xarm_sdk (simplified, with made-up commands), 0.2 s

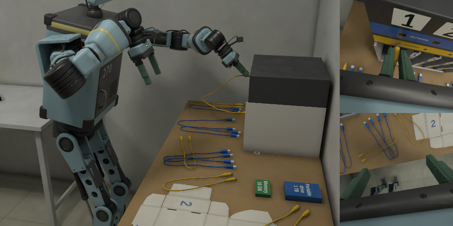R 372 -300 1215, 39 0 -92, 0 -100 0, 110. L 670 179 1097, 71 -1 -71, -1 -100 0, 11. Base. Camera 750 -1577 1632, -22 89 -39, 97 24 -2
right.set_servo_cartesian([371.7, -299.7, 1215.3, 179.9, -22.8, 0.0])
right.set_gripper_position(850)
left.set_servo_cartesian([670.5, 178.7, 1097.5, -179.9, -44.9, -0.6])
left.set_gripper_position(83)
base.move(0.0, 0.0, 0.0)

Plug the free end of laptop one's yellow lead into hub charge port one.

right.set_servo_cartesian([371.8, -299.8, 1215.0, 179.9, -22.8, 0.0])
left.set_servo_cartesian([678.9, 179.0, 1097.4, -179.9, -45.0, -0.6])
left.set_gripper_position(0)
base.move(0.1, 0.0, 0.0)
